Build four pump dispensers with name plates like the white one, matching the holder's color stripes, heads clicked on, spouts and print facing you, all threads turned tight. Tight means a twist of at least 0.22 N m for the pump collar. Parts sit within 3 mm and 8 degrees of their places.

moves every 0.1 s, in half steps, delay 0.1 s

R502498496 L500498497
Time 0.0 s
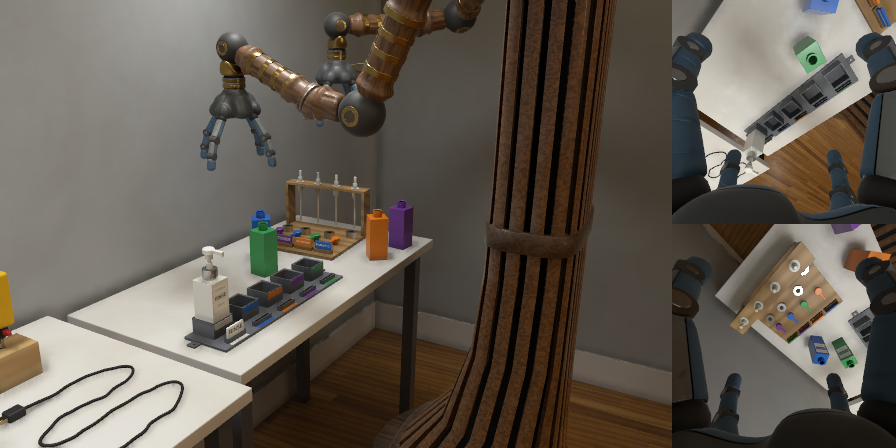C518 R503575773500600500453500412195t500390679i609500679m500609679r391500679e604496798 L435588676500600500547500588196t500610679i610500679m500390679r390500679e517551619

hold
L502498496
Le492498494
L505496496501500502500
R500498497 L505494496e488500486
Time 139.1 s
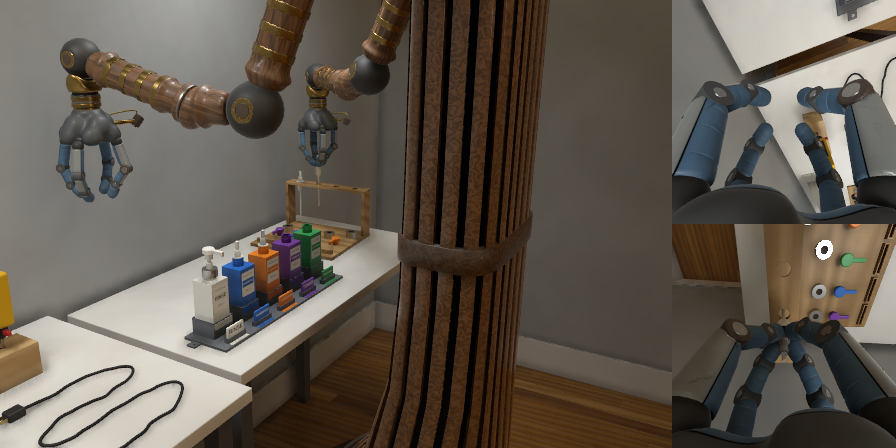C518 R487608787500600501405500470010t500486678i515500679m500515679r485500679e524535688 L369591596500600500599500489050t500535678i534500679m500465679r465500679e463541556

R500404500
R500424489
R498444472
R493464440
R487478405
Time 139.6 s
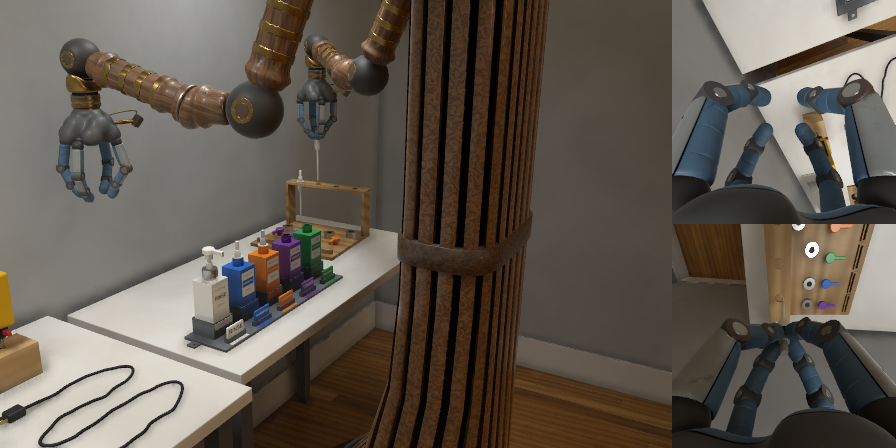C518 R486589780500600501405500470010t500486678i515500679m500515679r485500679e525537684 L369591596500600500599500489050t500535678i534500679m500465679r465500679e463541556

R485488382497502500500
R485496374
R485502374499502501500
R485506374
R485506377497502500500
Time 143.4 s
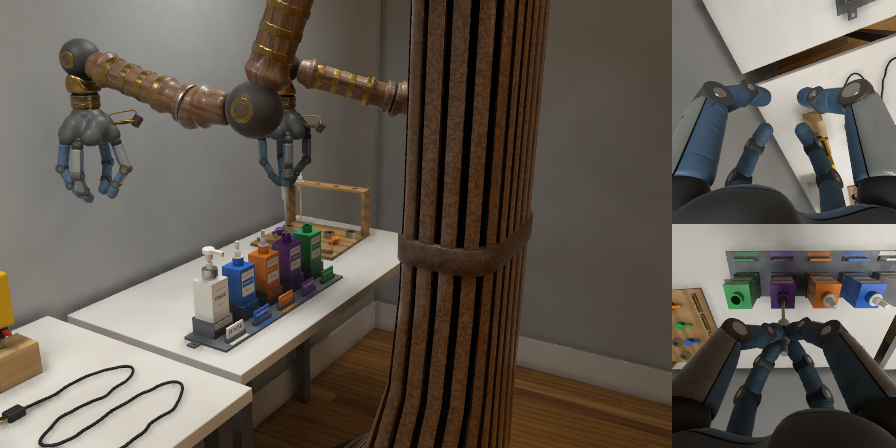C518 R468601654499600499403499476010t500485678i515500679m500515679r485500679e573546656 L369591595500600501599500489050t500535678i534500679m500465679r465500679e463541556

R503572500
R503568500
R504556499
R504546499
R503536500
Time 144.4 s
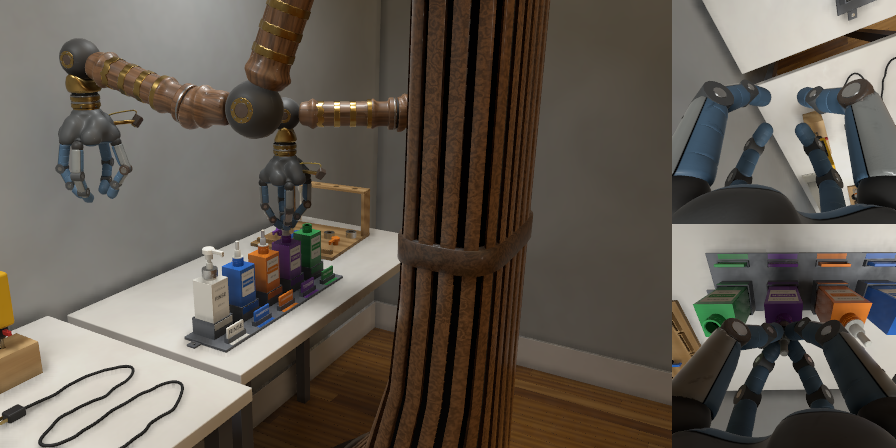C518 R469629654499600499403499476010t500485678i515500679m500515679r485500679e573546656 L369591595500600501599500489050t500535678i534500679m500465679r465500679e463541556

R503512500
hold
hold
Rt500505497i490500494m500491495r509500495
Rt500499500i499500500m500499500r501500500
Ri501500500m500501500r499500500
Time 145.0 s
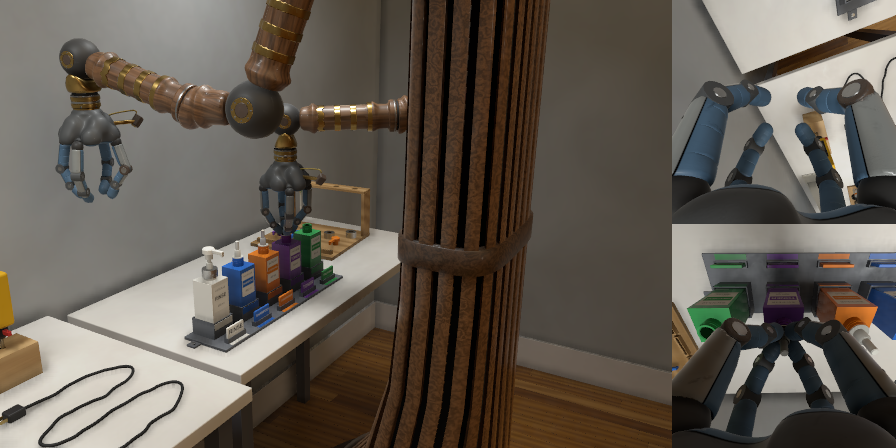C518 R468631654499600499403499476010t500485678i515500679m500515679r485500679e573546656 L369591595500600501599500489050t500535678i534500679m500465679r465500679e463541556

Rt500499500i502500500m500502500r498500500
Rt500498500i502500500m500502500r498500500
Rt500497500i503500500m500503500r497500500
Rt500492500i509500500m500509500r492500500
Rt500489500i512500500m500512500r488500500
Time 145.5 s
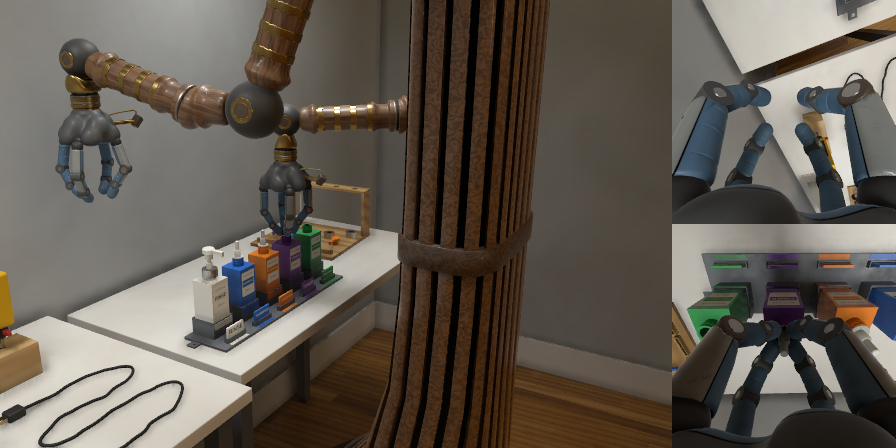C518 R469631654499600499403499476021t500480679i520500679m500520679r480500679e573546656 L369591595500600501599500489050t500535678i534500679m500465679r465500679e463541556

Rt500491500
hold
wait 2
R503498500
R503496500
R503482500
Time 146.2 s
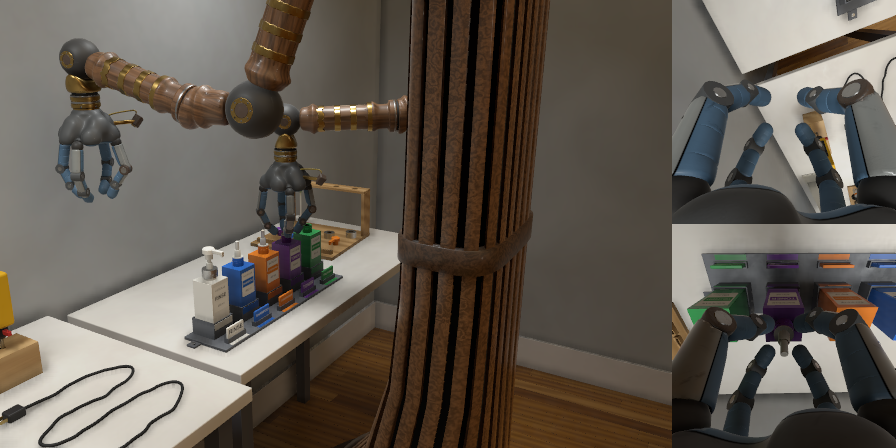C518 R469631654499600499403499476039t500471679i530500679m500530679r470500679e573546656 L369591595500600501599500489050t500535678i534500679m500465679r465500679e463541556

R503460500
R501446504
R503442511
R503446535
R504456574
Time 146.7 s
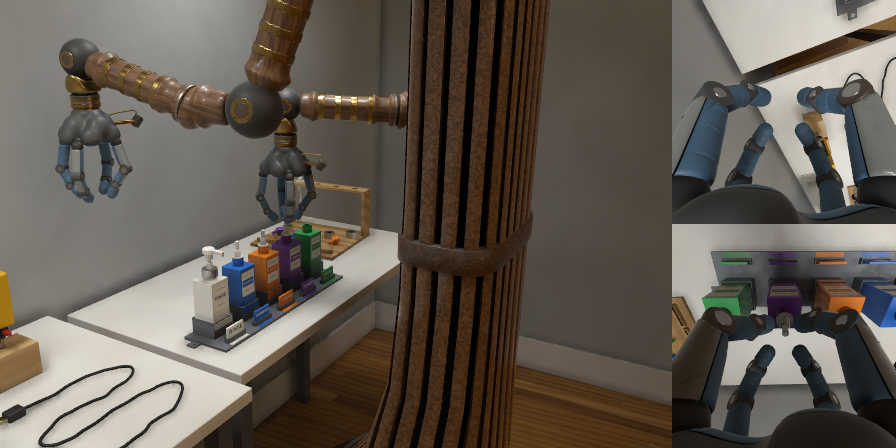C518 R469619656499600499403498476039t500471679i530500679m500530679r470500679e574546656 L369591595500600501599500489050t500535678i534500679m500465679r465500679e463541556

R503470605499498499500
R504484618
R504492623
R504494623503498500500
R502496622
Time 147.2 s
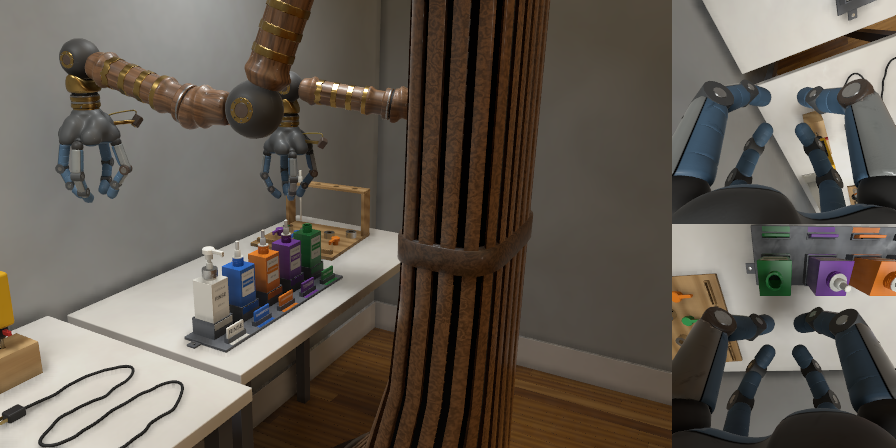C518 R469613686499600497403499475039t500471679i530500679m500530679r470500679e568547657 L369591596500600501599500489050t500535678i534500679m500465679r465500679e463541556

R504498620
R504498620503498500500
R504498623
R504498623
R502496622504498499500
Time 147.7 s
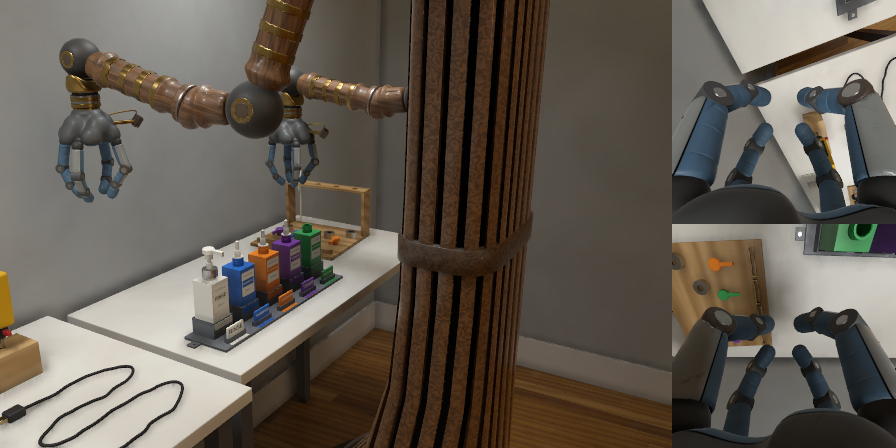C518 R469612721499600498404499473039t500471679i530500679m500530679r470500679e553546661 L369591595500600501599500489050t500535678i534500679m500465679r465500679e463541556

R502496622
R502498622
R502498622503498500500e411476546
R502498622
R501500620
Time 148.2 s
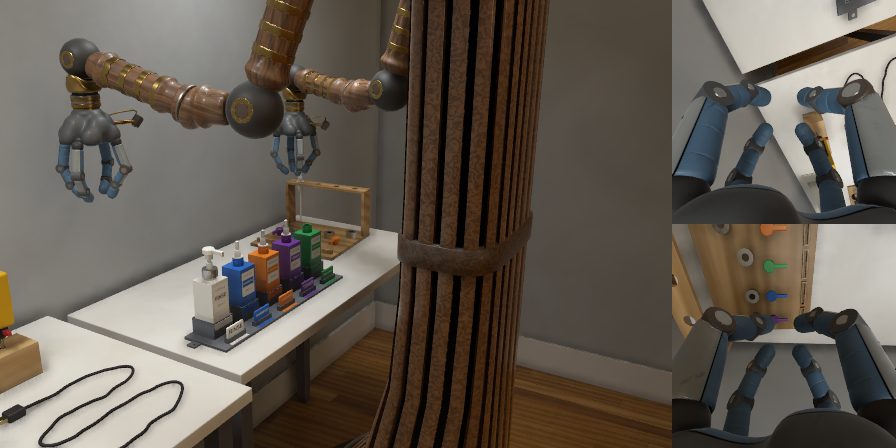C518 R470612755499600498404499471039t500471679i530500679m500530679r470500679e530541673 L369591596500600501599500489050t500535678i534500679m500465679r465500679e463541556

R504500623504500499500
R505504619504498499500
R505512613
R507518595
R508518567
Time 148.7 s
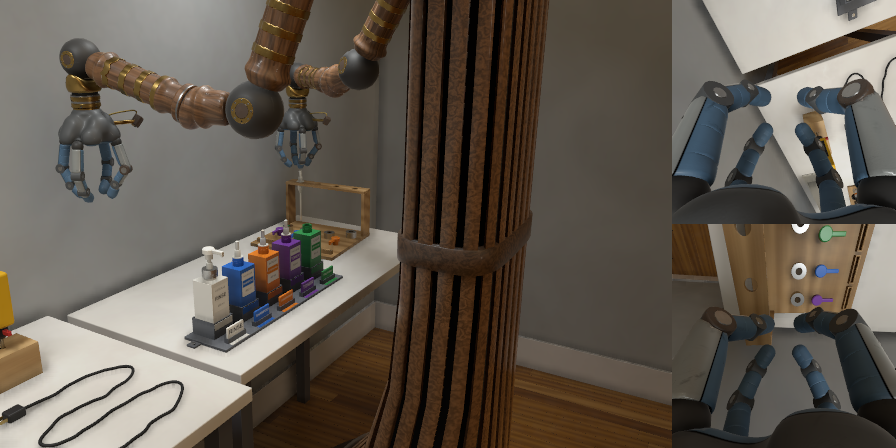C518 R471615787500600498405499470039t500471679i530500679m500530679r470500679e515527697 L369591596500600500599500489050t500535678i534500679m500465679r465500679e464541556

R507514537
R504504513
hold
hold
hold
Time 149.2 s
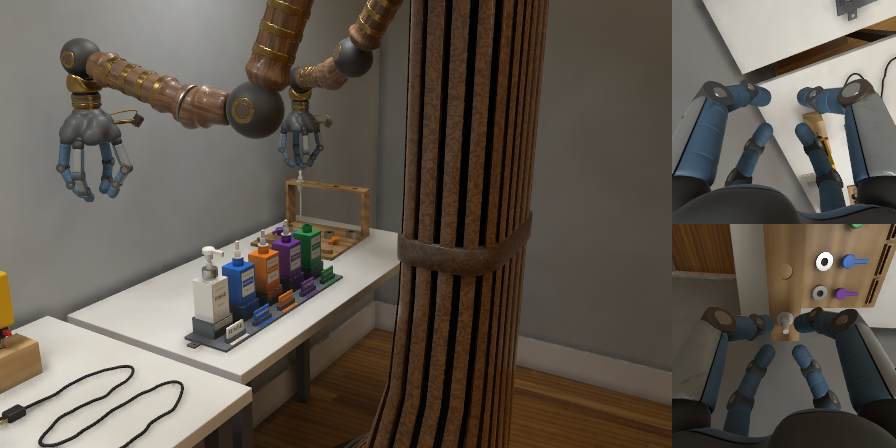C518 R472617795500600499404500470039t500471679i530500679m500530679r470500679e514525702 L369591596500600500599500489050t500535678i534500679m500465679r465500679e464541556

hold
R500500500
R499500499
hold
hold
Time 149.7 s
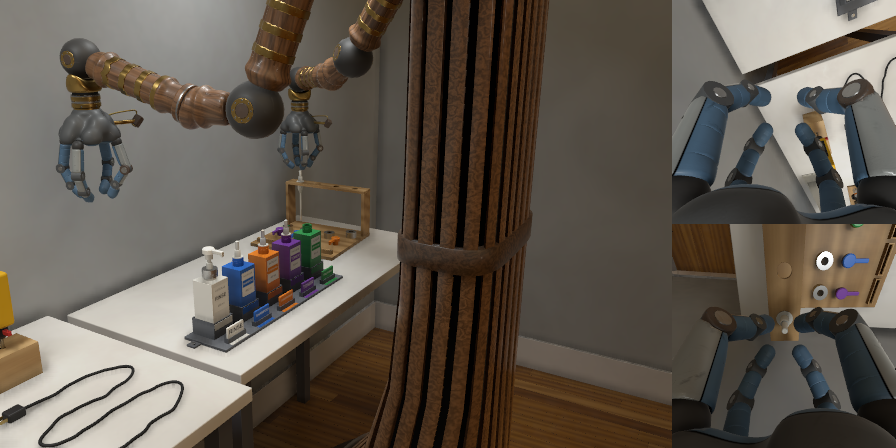C518 R471618795500600500404500470039t500471679i530500679m500530679r470500679e514525702 L369591596500600500599500489050t500535678i534500679m500465679r465500679e464541556

hold
R502506496
R500516497
R500532497
R500544497
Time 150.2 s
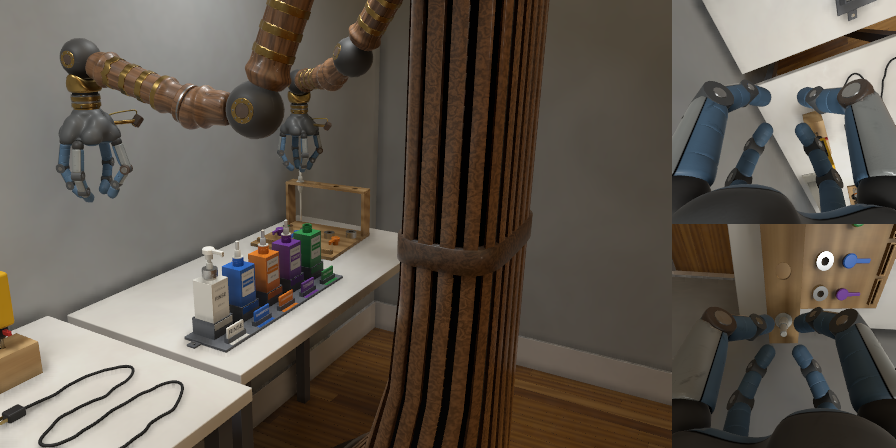C518 R471622795500600499404500470039t500471679i530500679m500530679r470500679e514524704 L369591596500600500599500489050t500535678i534500679m500465679r465500679e464541556

R501540499
R501526499
R502512496
hold
R503498497
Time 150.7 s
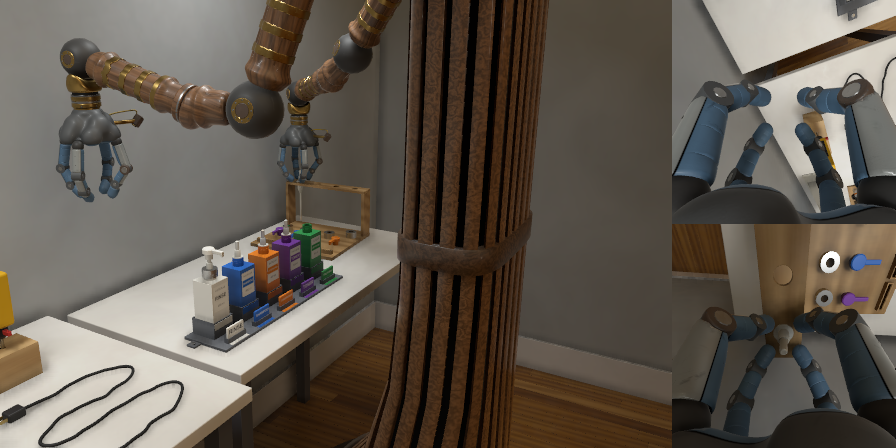C518 R471629795500600500404500470039t500471679i530500679m500530679r470500679e514522707 L369591596500600500599500489050t500535678i534500679m500465679r465500679e464541556

hold
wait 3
R502496496
R503496494
hold
hold
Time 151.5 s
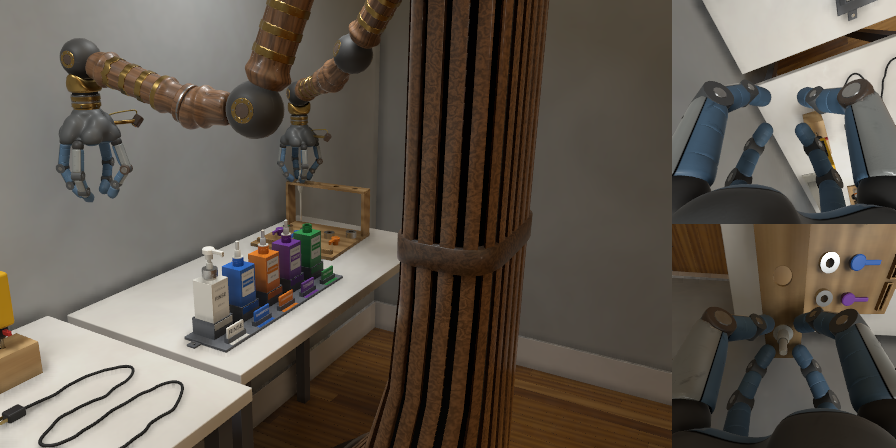C518 R471629795500600500404500470039t500471679i530500679m500530679r470500679e514523706 L369591596500600500599500489050t500535678i534500679m500465679r465500679e464541556

R501496499
hold
Rt500505500i494500500m500494500r505500500
hold
Rt500505500i494500500m500494500r505500500
Rt500505500i494500499m500494499r506500499
Rt500505500i494500499m500494499
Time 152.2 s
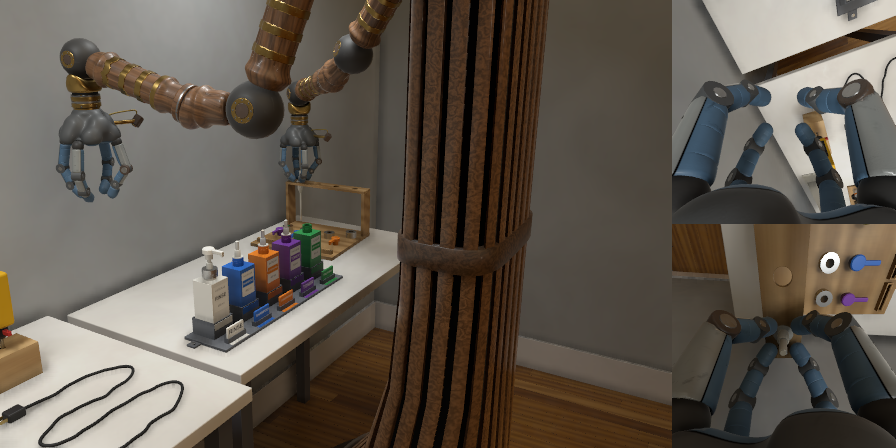C518 R471629795500600500404500470028t500476679i524500679m500524679r475500679e514522706 L369591596500600500599500489050t500535678i534500679m500465679r465500679e464541556

Rt500505500i494500500m500494500r505500500
Rt500505500i495500500m500495500r504500500
Rt500505500i495500500m500495500r504500500
Rt500505500i494500500m500494500r505500500
Rt500501500i495500500m500499500r505500500
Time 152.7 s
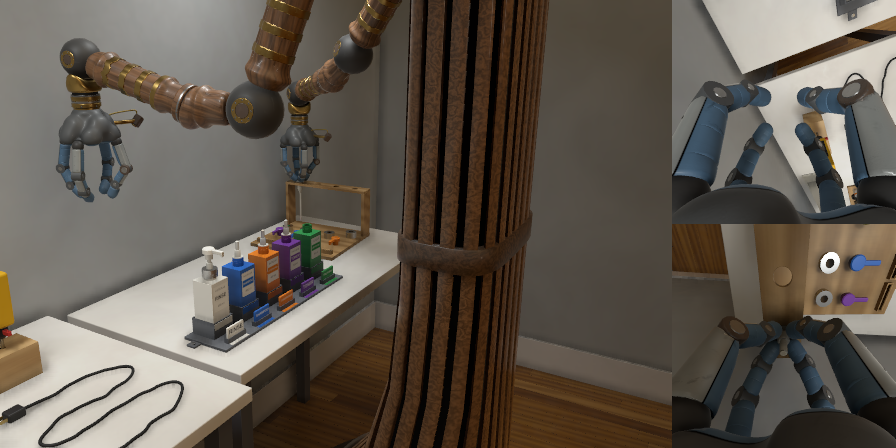C518 R471629795500600500404500470013t500484679i516500679m500516680r482500679e514522706 L369591596500600500599500489050t500535678i534500679m500465679r465500679e464541556

Rt500500499i499500499r502500500
Rt500506497i492500495m500491495r506500496
Rt500511494i486500491m500484491r513500492
Rt500510495
R501488499i487500493
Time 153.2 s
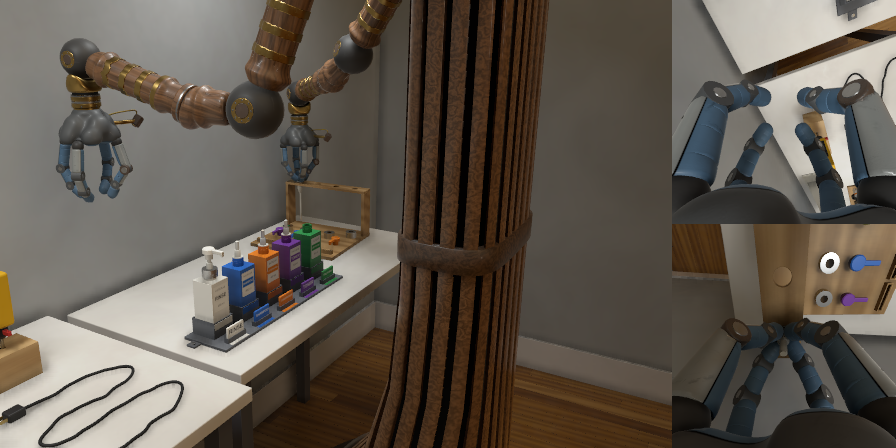C518 R471629795500600500404500470010t500485679i514500679m500515679r484500678e514522706 L369591596500600500599500489050t500535678i534500679m500465679r465500679e464541556

R503470497
R502450496
R500432497e489504483
R501414499t500510495i485500492m501483491r514500492e486502483
R501394499t500512493i483500490m501482489r516500490e489500486
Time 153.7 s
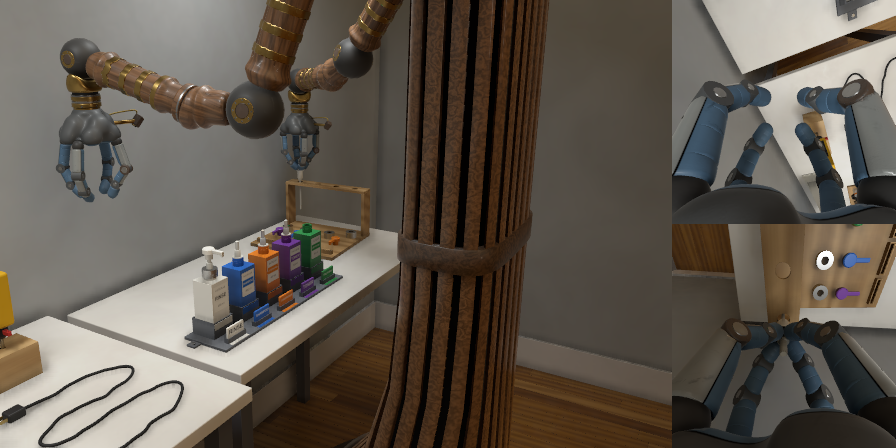C518 R471614795500600500404500470010t500486679i514500679m500515679r484500678e514526700 L369591596500600500599500489050t500535678i534500679m500465679r465500679e464541556

R501390499m500481489r517500490e487496493
R501402499
R502424487i482500489
R505444470
R509464439
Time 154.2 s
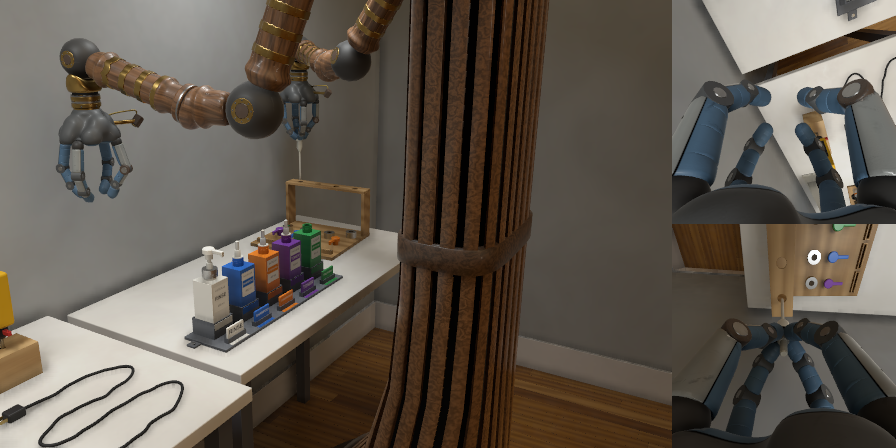C518 R471590792500600500404500470009t500486678i513500679m500514679r484500678e513528695 L369591596500600500599500489050t500535678i534500679m500465679r465500679e463541556

R510478403
R512488381499502499500
R512496373
R513504372497502500500
R513508374497502500500
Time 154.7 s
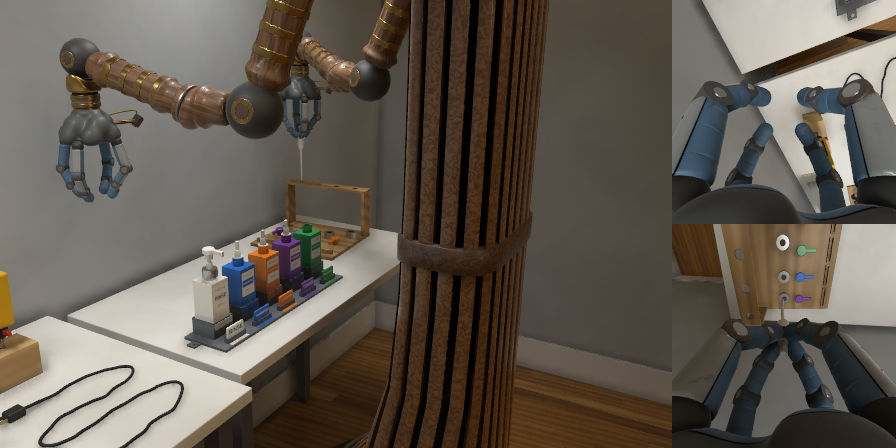C518 R474587761500600501404500472009t500486678i513500679m500514679r484500678e529540674 L369591595500600500599500489050t500535678i534500679m500465679r465500679e463541556

R513508377497502500500
R512508376497502500500
R513508374497502500500
R513508374497504500500
R513508374
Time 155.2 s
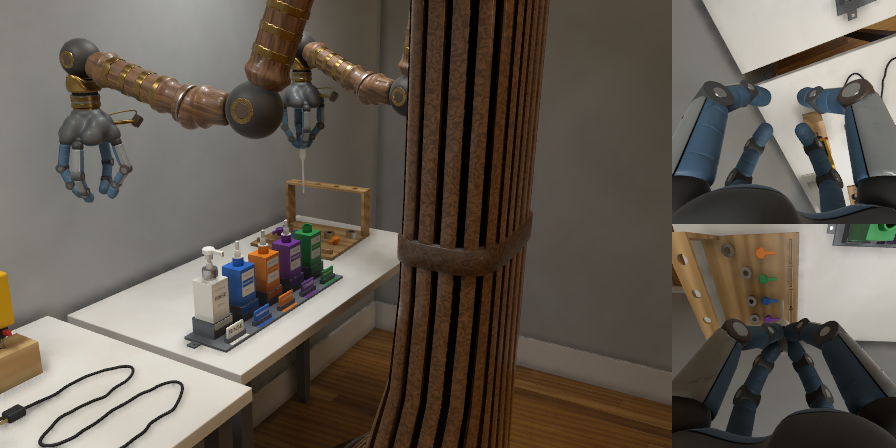C518 R477589727500600502403500474009t500486678i513500679m500514679r484500678e555547661 L369591596500600500599500489050t500535678i534500679m500465679r465500679e463541556

R513508374
R513508374494502500500
R513508374
R512508379497502500500e558494497
R512510381e549492503
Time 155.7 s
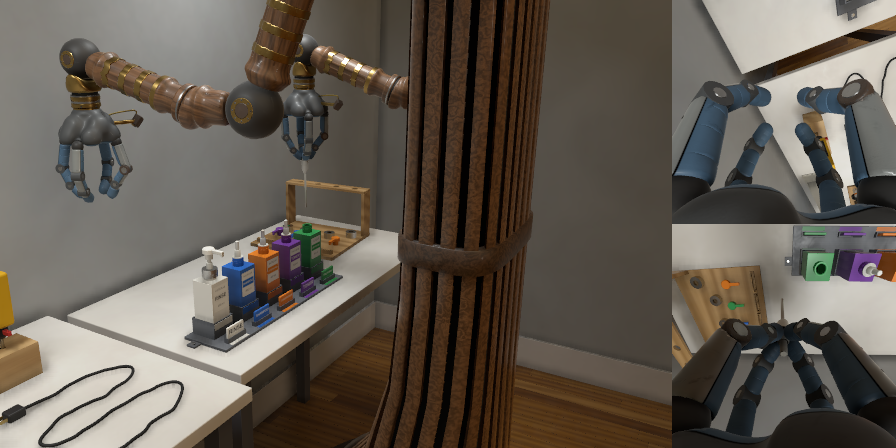C518 R480591693500600501403500476009t500486678i513500679m500514679r484500678e575546657 L369591595500600500599500489050t500535678i534500679m500465679r465500679e463541556

R511510398
R509508425
R506506453
R502504479
hold
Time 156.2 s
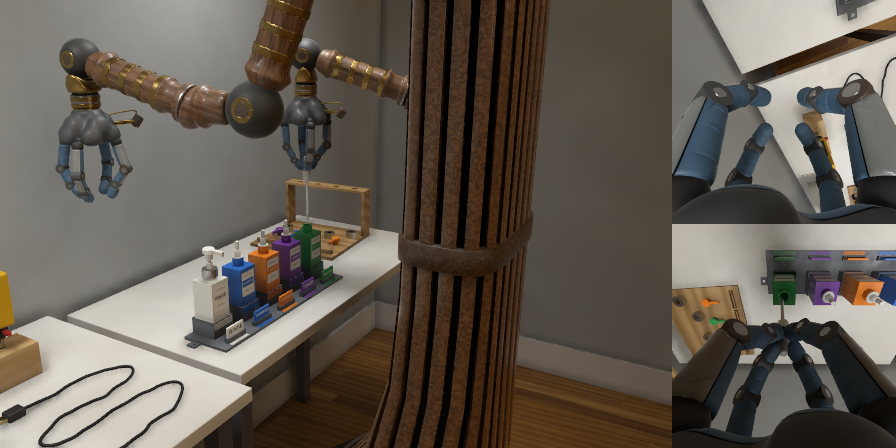C518 R481593675500600501403500476009t500486678i513500679m500514679r484500678e582545657 L369591595500600501599500489050t500535678i534500679m500465679r465500679e463541556

R503500500
hold
hold
hold
R504500502
hold
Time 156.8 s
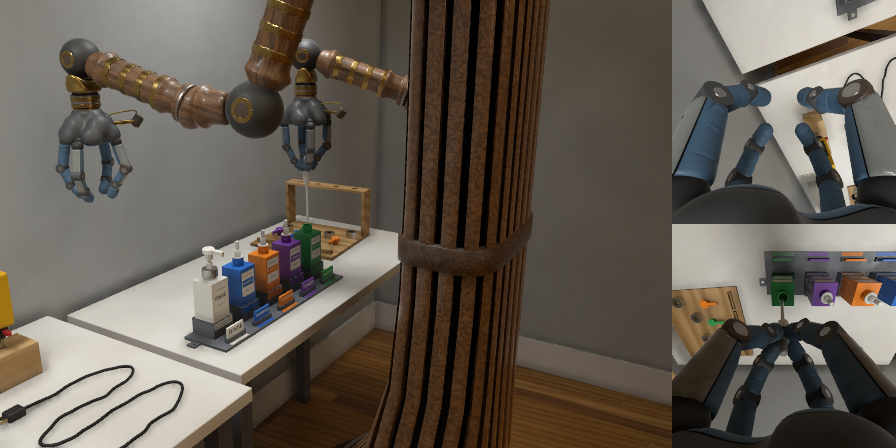C518 R482593675500600500403500476009t500486678i513500679m500514679r484500678e582545657 L369591595500600501599500489050t500535678i534500679m500465679r465500679e463541556

hold
hold
R501508501499500501500
R501516504494500503500
R503530503
R503542500
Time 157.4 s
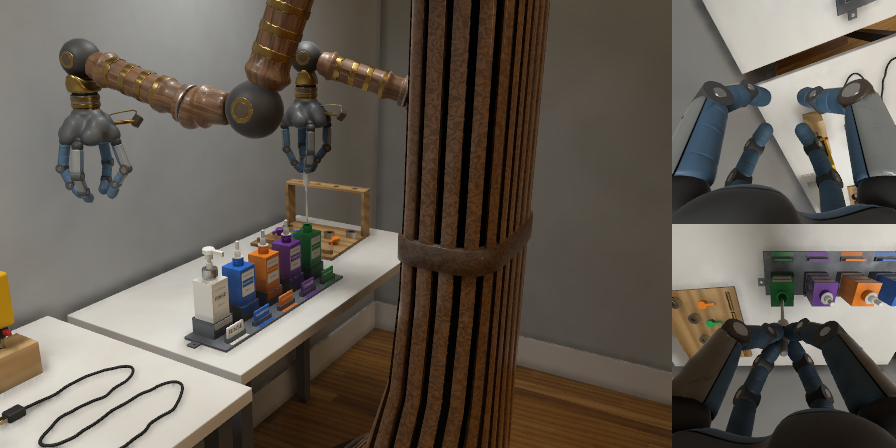C518 R481596676499600497403499476009t500486678i513500679m500514679r484500678e583545657 L369591595500600501599500489050t500535678i534500679m500465679r465500679e463541556

R504558499
R503568500
R503572500
R501568499
R501558499
